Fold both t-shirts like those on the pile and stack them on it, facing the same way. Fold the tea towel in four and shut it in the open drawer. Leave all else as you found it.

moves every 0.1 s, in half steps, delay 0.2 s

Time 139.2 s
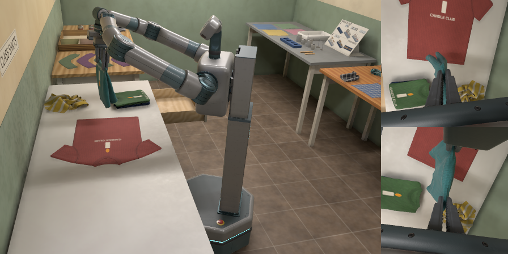C529 R374674745490599491413486453008e448637795 L389674717487599497413487453007e429619640

hold
hold
hold
hold
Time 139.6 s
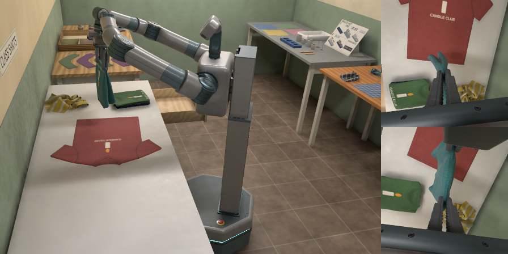C529 R374674745490599491413486453008e448637795 L389674717487599497413487453007e429619640

hold
hold
B501499499
B506492497
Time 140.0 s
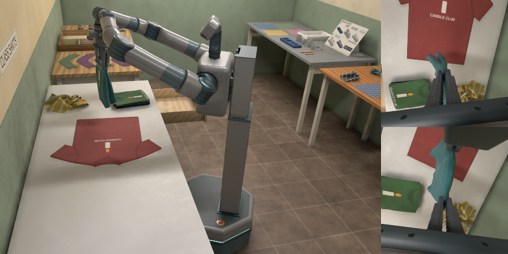C529 R374674745490599491413486453008e448637795 L389674717487599497413487453007e429619640

B514480493
B523468490
B530459487
B532455485
